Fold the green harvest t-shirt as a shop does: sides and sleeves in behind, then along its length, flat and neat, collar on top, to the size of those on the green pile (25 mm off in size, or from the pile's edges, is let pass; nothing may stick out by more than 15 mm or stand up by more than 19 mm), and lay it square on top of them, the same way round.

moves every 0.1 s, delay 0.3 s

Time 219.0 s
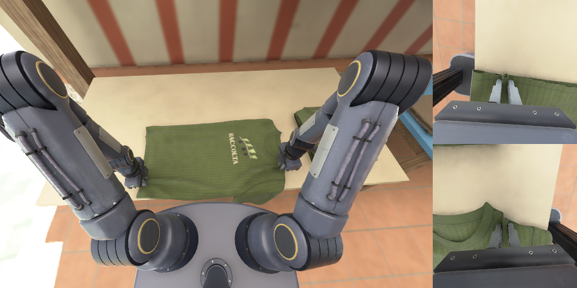C559 R577683330500600500512500401009e570549308 L425683313501600500488500599010e427546303

hold
hold
R500502500
hold
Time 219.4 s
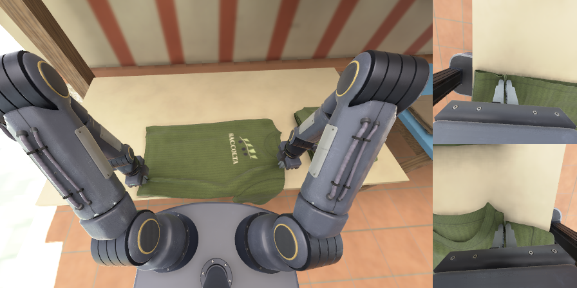C559 R576683331500600499512500401004e570549309 L425683314500600499488501599004e427546303

L499501500
hold
hold
L500501500
hold
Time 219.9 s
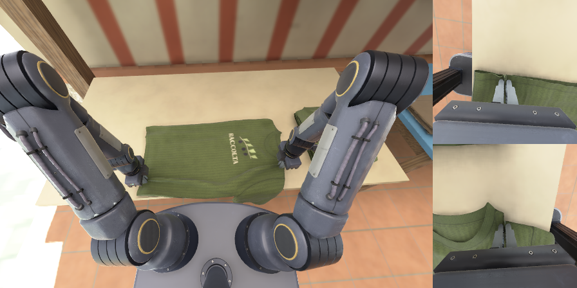C559 R576683331500600499512500401004e570549309 L425683314501600500488501599004e427546303

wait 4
R500501500
R500497501501500499500 L500497501501501501500
R500492503 L499492503
R501488503 L499488504
R501487504 L499487504
R500487505 L499487505
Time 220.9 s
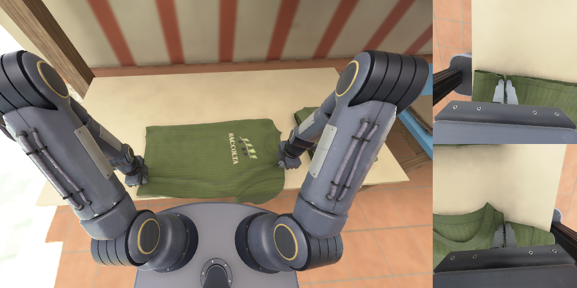C559 R576682331500600500512500401004e569548308 L425682314500600500489500599004e428545301

R500488506501500500500 L499487507
R500487508 L499487508501500500500
R500487509 L499487509
R500487510501500500500 L499486510
